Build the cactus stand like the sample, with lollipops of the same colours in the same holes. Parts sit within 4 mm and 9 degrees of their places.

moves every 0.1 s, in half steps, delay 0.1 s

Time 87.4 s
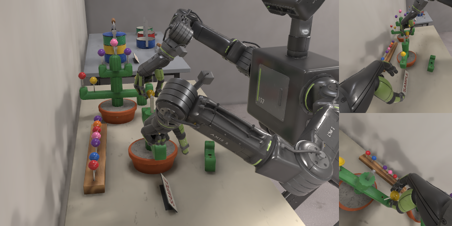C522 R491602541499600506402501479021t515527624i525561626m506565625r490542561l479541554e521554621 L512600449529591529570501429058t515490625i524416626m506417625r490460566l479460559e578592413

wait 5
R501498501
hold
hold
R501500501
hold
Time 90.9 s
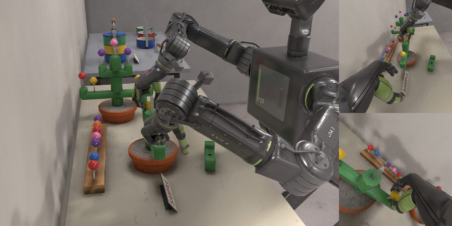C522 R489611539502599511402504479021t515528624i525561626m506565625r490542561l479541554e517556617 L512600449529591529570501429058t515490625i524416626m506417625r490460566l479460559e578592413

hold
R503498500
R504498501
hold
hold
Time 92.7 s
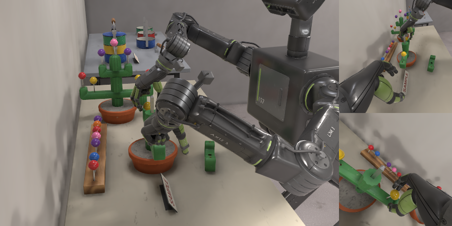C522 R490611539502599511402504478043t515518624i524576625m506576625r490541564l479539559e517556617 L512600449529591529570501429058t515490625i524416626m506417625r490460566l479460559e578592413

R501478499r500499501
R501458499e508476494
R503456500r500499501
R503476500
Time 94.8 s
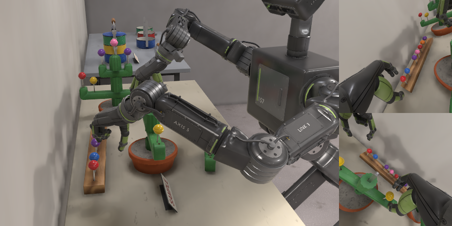C522 R490604538502599511402504478043t515518624i524576625m506576625r490540566l478539559e518552616 L466613475483598515587521456051t515486625i524420625m506419625r490460566l479460559e560596430

L456530527497494509500
L477518514
L494504503
hold
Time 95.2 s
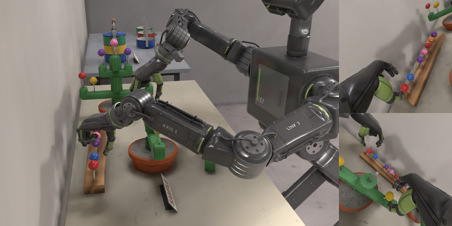C522 R489604539502599511402504478043t515518624i524576625m506576625r491540566l478539559e518552616 L456620481477597511588526460052t515486625i524420625m506419625r490460566l479460559e555598437

hold
hold
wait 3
L503498497
L504498496
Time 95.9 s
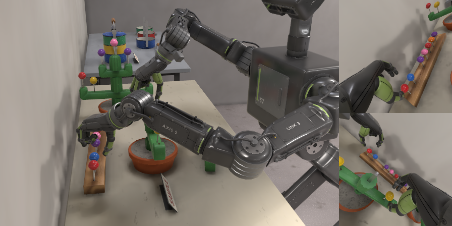C522 R490604538502599511402504478043t515518624i524576625m506576625r490540566l478539559e518552616 L456620480476597511588526460052t515486625i524420625m506419625r490460566l479460559e556598437

hold
hold
hold
L496524496t500495500i500505500m500505500
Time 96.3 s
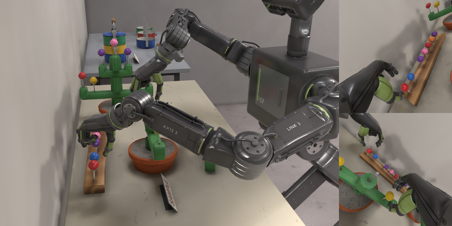C522 R490604538502599511402504478043t515518624i524576625m506576625r491540566l478539559e518552616 L456620480476597511588526460052t515486625i524420625m506419625r490460566l479460559e556599437

L491550492
L490558496t500495500i500505500m500505500
L490550501t500495500i500505500m500505500
L493536504t500495500i500505500m500505500
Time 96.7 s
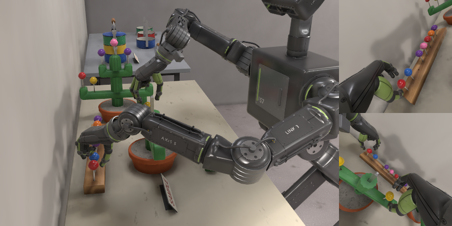C522 R489604538502599511402504478043t515518624i524576625m506576625r490540566l478539559e518553616 L454630479476597511588526460042t515482625i524425626m506424625r490460566l479460559e556603439

L497520503i500505500m500505500
L500508500t500495500i500505500m500505500
Lt500495500i500505500m500505500
L503498500t500495500i500505500m500505500
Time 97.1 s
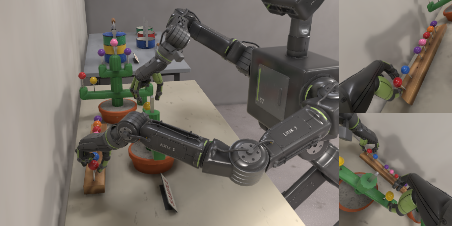C522 R490604538502599511402504478043t515518624i524576625m506576625r491540566l478539559e518552616 L453634480476597511588526460030t515476625i524432626m506431625r490460566l479460559e556605440

Lt500495500i500506500m500505500
Lt500499500i500501500m500505500
Lm500505500
Lt500497499i500503499m501500500
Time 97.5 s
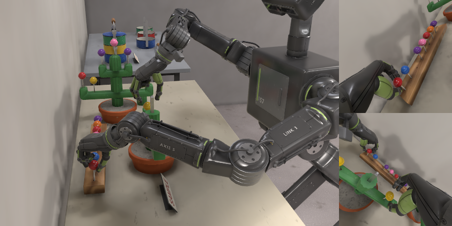C522 R490604538502599511402504478043t515518624i524576625m506576625r490540566l478539559e518552616 L453634480476597511588526460024t515474625i524435626m506436625r490460566l479460559e556605440

Lt500492498i500505499m500501499r500500499
L501494499t501489498i499506499m500502499r500500497l500500497
L503468500t501491498i499505499
L504440501t501493499r500500497
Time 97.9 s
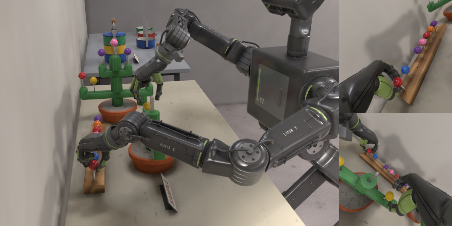C522 R489604538502599511402504478043t515518624i524576625m506576625r490540566l478539559e518552616 L453634480476597511588526460022t515473625i524435626m506436625r490460565l479460558e556605440

L511428500t501494499r500500497l500500498
L520426500500502500500l500499498e501464484
L533422501500508500500t501494499m500502499r500499498e504462479
L545418505501512499500
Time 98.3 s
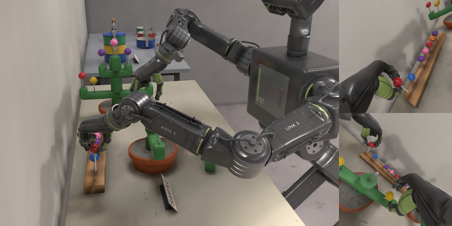C522 R490604539502599511402504478043t515518624i524576625m506576625r490540566l478539559e519552616 L456618480476597511587526459022t515473625i524435626m506436626r490460561l478460555e555599438

L558424504501514499500
L571432505503516500500
L579442505503518500500
L583452506503520500500
